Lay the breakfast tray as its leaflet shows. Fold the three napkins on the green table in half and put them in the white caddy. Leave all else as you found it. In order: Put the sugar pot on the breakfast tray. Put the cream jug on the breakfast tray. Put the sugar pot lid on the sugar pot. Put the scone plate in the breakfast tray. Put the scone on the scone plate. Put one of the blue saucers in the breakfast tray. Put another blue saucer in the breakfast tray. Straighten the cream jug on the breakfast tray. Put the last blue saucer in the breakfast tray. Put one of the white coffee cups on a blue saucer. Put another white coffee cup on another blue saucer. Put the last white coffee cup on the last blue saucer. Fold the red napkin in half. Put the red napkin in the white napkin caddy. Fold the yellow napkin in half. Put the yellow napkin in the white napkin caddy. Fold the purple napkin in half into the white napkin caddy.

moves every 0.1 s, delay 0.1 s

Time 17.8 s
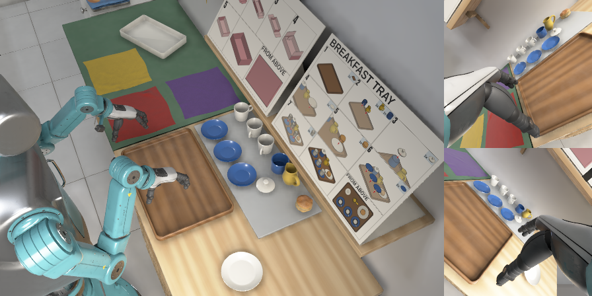C550 R454792447500600500585500553096t515488623i521606624m504606625e415799392 L416799513500600500415500447096t515512623i521394624m504394625e340797502

hold
B502502505
B507507517
B514514532
B521521547
B525527559
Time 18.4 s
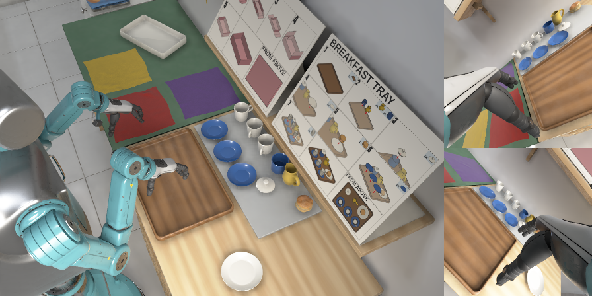C550 R453792458500600500581500559096t515488623i521606624m504606625e417799399 L410799522500600500419500441096t515512623i521394624m504394625e337797505

B528530566
B529531568
B528530567
B525527561
B521523551
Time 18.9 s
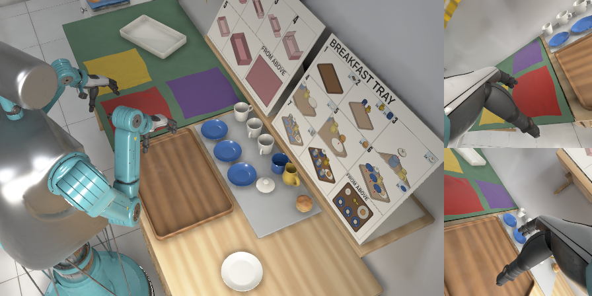C550 R441792503500600500564500577096t515488623i521606624m504606625e421799435 L384799555500600500436500423096t515512623i521394624m504394625e318797519

B516517538
B509510522
hold
hold
hold
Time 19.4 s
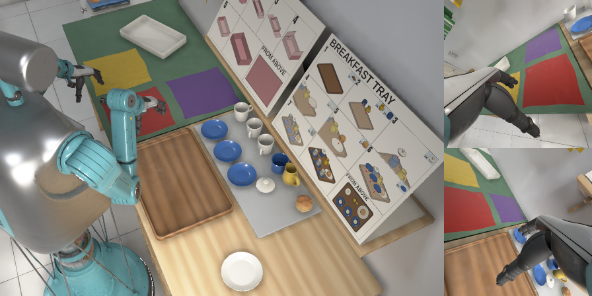C550 R433792519500600500556500583096t515488623i521606624m504606625e420799453 L371799565500600500444500417096t515512623i521394624m504394625e307797524

hold
hold
hold
hold
R504501500t500504501i500496501m500496500
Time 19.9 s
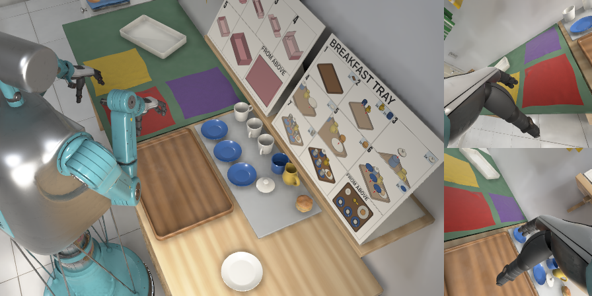C550 R433792518500600500556500583096t515488623i521606624m504606625e420799453 L372799564500600500444500417096t515512623i521394624m504394625e307797523

R509503500499500499500t500510501i500490501m500490500e513500496
R518506499499499498500t500505501i500497501m500498500e523500493
R525508498499499498500t500519503i500488502m500493500e526501490
R533510497499498498500t500503500i500497500m500496500e532500487
R537511497498498497500t500511501i500494501e540496483
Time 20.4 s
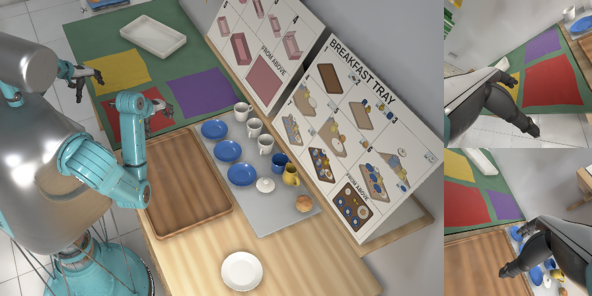C550 R442795518502600498555500583080t515502626i521594627m504598625e427799450 L372799564500600500444500417096t515512623i521394624m504394625e307797523

R540512497498498497500t501523499i499488501m500492500e545493480
R541512497498498497500t500495499i500503499m500499500e538492480
R540513497498498497500t500504500i500496500m500496500e527494482
R540513497498498496500t500483498i501508498m500503500
R540513497498498496500
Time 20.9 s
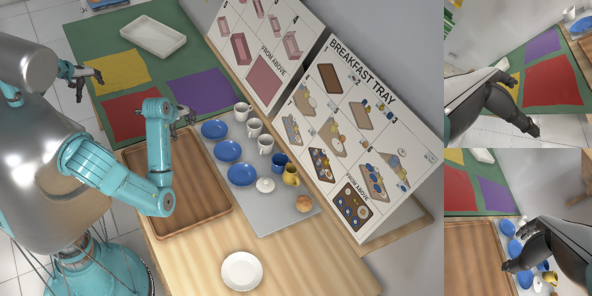C550 R463801517508600495552501586067t515509626i521590627m504592625e446796441 L372799564500600500444500417096t515512623i521394624m504394625e307797523

R540512497498498496500t500490499
R540512497498498496500
R540513497499498496500
R540513497499498497500
R541513496498499496500
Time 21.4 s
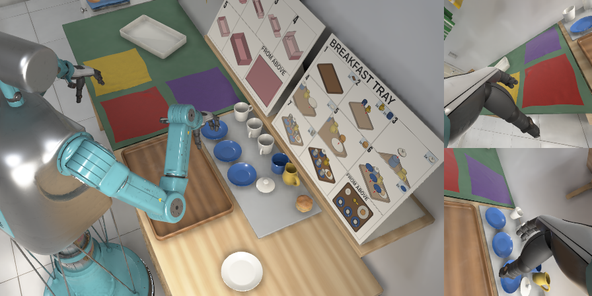C550 R484808515515599491549500587082t515498625i521595626m504595625e454794435 L372799564500600500444500417096t515512623i521394624m504394625e307798523

R541512497498499496500
R540512497499498496500
R539512497499498496500
R540513497498498496500
R540512498498498496500
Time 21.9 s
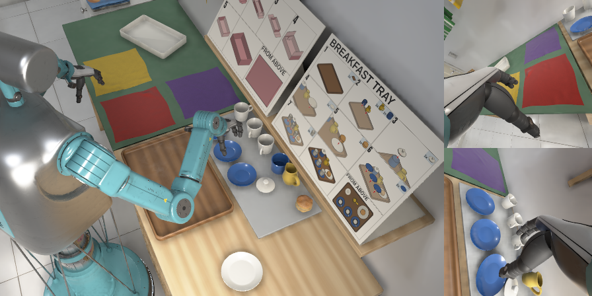C550 R505814513521597489546500589082t515498625i521595626m504595625e461789433 L372799564500600500444500417096t515512623i521394624m504394625e307798524

R540512498498498496500
R540512499499498496500
R540512499499498496500
R540512499499499495500
R539511500498499495500
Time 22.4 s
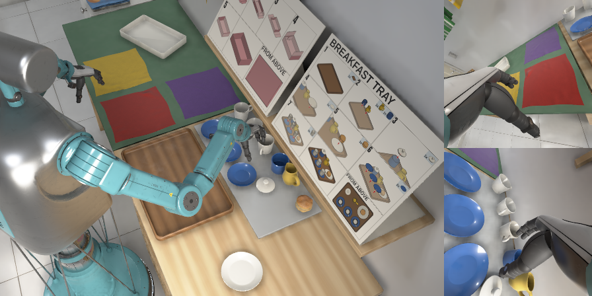C550 R526820513528595486543500590082t515498625i521595626m504595625e467784435 L372799564500600500444500417096t515512623i521394624m504394625e307798524

R535510501498499496500
R529508501499498497500
R520506500
R513504500500499498500
hold
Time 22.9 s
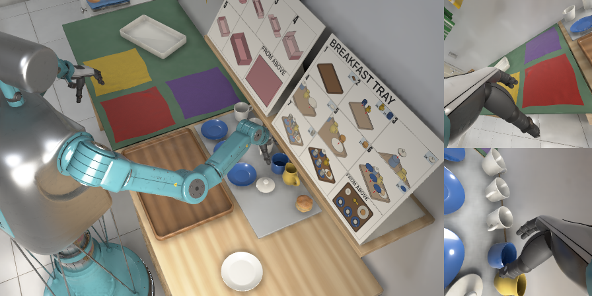C550 R542825513533593485541500591082t515498625i521595626m504595625e471778442 L372799564500600500444500417096t515512623i521394624m504394625e307798524

R502500501
hold
R500500500
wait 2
R501502499
R502504499
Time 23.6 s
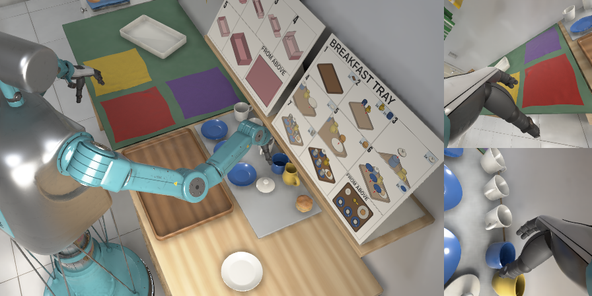C550 R543825513534593485541500591082t515498625i521595626m504595625e472777443 L372799564500600500444500417096t515512623i521394624m504394625e307797524

R504508499
R506511498
R506516497499501500500
R506518497
R505517499
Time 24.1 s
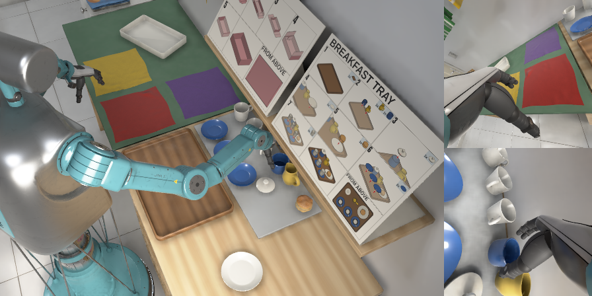C550 R545831512534593484542501591082t515498625i521595626m504595625e472776445 L372799564500600500444500417096t515512623i521394624m504394625e307797524

R504514500
R502511499
R501507499
hold
hold
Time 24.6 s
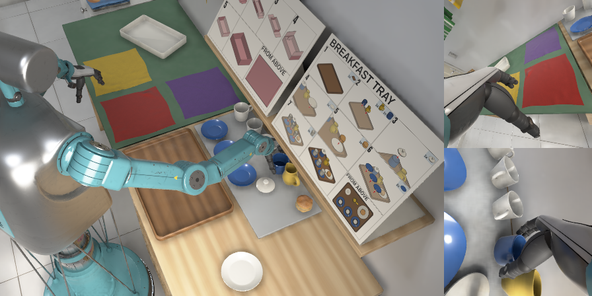C550 R547837511534593484542501591082t515498625i521595626m504595625e471775448 L372799564500600500444500417096t515512623i521394624m504394625e307798524

hold
Rt500504500i500495500m500495500
hold
Rm500495500
Rt500503500i500495500m500495500
Rt500503500m500495500
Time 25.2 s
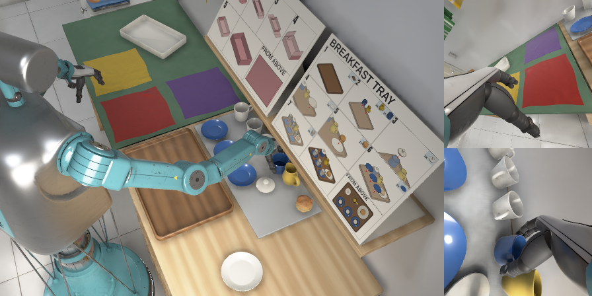C550 R547837511534593484542501591073t515502625i521590625m504590625e471775448 L372799564500600500444500417096t515512623i521394624m504394625e307797524

Rt500503500i500495500m500495500
Rt500503500i500495500m500495500
Rt500503500i500495500m500495500
Rt500503500i500495500m500500499
Rt500499500i500495500m500501500
Rt500502500i500498500m500498500
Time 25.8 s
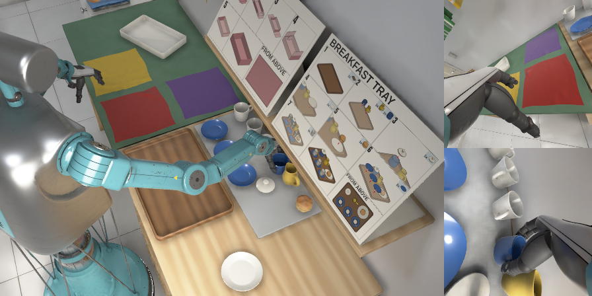C550 R547837511534593484542501591062t516506625i521582626m504583626e471775448 L372799564500600500444500417096t515512623i521394624m504394625e307798524

Rt500510500i499495500m500495500
Rt500518499i499491499m500493499
Rt501520499i499489499m500494499
Rt501520498i500488498m500492498
Ri500487498
Rm500492499
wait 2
R500497500
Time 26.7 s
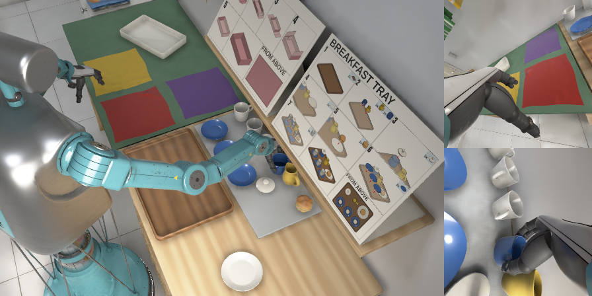C550 R547837511534593484542501591058t515507625i521580625m504581625e471775448 L372799564500600500444500417096t515512623i521394624m504394625e307798524

R499493500
R499488500
R499483500
R495479500
R490479499
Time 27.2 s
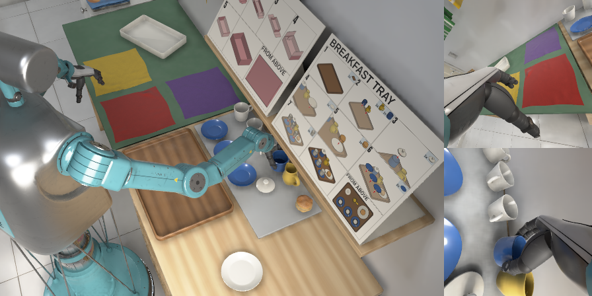C550 R546831511534593484542500591058t516507624i521580625m504581625e472776446 L372799564500600500444500417096t515512623i521394624m504394625e307798524

R482483496
R475488494
R467494494
R463497496
R461499500
